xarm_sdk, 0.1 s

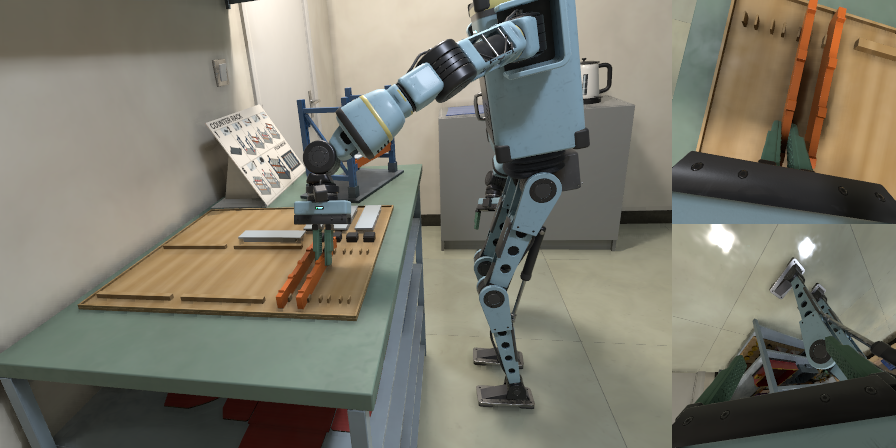R 28 -335 513, 17 52 -83, -77 60 22, 110. L 447 712 872, 0 37 -93, 100 -1 0, 9. Base. Camera 196 1519 1271, 24 -90 -36, -97 -22 -10
right.set_servo_cartesian([27.5, -334.5, 512.6, 165.1, 30.3, -135.9])
right.set_gripper_position(850)
left.set_servo_cartesian([447.0, 712.3, 872.4, 179.9, -21.8, 89.6])
left.set_gripper_position(73)
base.move(0.0, 0.0, 0.0)

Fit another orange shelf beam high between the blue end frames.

left.set_servo_cartesian([447.0, 712.3, 899.4, 179.9, -21.8, 89.6])
left.set_gripper_position(2)
base.move(-0.1, 0.2, 0.0)
